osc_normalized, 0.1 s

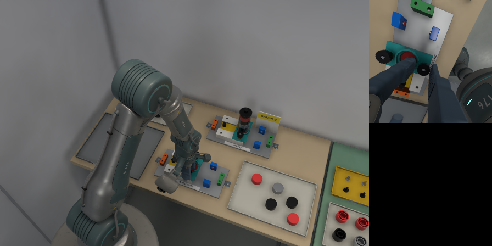R 400 -44 67, 0 0 -100, -97 -22 0, 35. Base. Camera -148 -421 1261, 50 35 -79, 55 -84 -2

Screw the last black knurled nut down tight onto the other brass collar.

[0.003, 0.000, -0.001, 0.005, 0.002, 0.018, 1.00, 0.000, 0.000, 0.000]
